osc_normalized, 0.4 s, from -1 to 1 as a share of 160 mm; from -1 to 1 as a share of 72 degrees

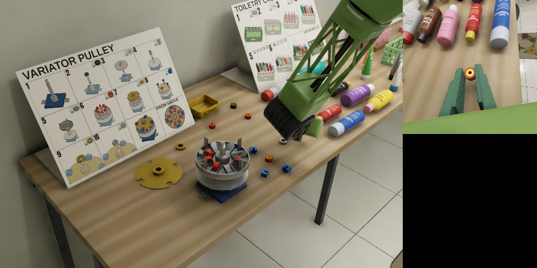R 845 -293 837, 12 -78 -62, -99 -15 1, 18. Base. Camera 486 640 1495, 50 -64 -58, -79 -62 0

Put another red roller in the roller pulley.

[0.060, 0.328, 0.154, 0.236, 0.063, 0.140, 0.82, 0.000, 0.000, 0.000]
